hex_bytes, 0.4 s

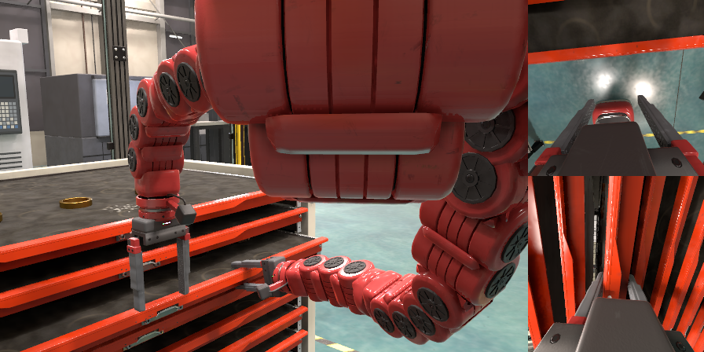R -65 396 1064, -73 21 65, 15 98 -14, 40. L -177 315 760, 0 100 -1, 66 0 75, 80. Camera 380, 0 15 99, 100 1 0

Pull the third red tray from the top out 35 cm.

7FB89D4A68007FF8009ED7FF8008008008007FF000
